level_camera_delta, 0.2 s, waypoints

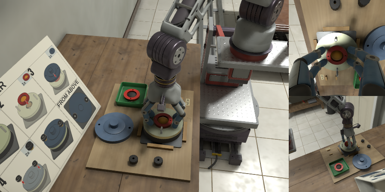R 56 651 611, 1 100 0, -99 1 15, 56, tips 19 -36 146, 18 35 146, -18 36 146, -18 -36 146. Base. Camera 720, 0 67 74, 100 0 0

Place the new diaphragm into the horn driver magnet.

R500484500500501500526t499489500i500518500m500518500r500484500 B500500500
